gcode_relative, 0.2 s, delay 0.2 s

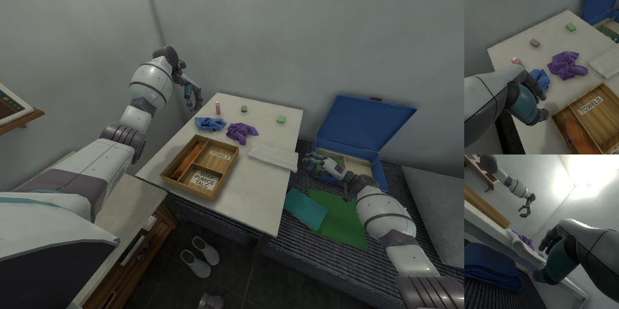R 811 -164 15, 36 73 -58, 10 59 80, 48, tips 21 24 153, 30 92 154, 6 93 154. L 798 506 220, -42 -21 -88, -90 19 38, 22, tips 21 -37 153, 30 -79 155, 6 -80 154. Base. Head 22 49. Camera 172 29 690, 61 25 -75, 37 -93 0

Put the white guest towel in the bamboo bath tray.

T1 G91 G1 X-1.8 Y2.7 Z-3.7 A1.9 B-1.0 C1.5 S47.8
T2 G91 G1 X-8.6 Y21.3 Z0.7 A-0.7 B0.9 C0.7 S22.2
